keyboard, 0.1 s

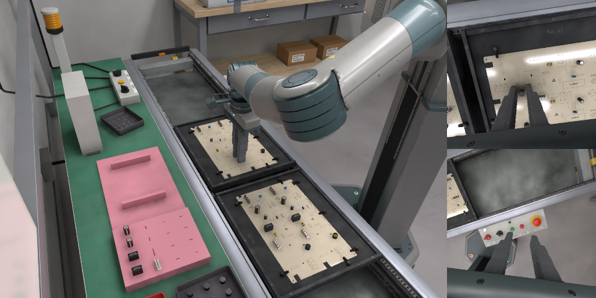R 53 376 1291, 0 100 0, 4 0 100, 36. L 54 660 811, 0 100 1, -42 -1 91, 18. Base. Camera 662, 1 62 79, 100 -1 0

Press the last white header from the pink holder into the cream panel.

L> a1 r9 s3 e1
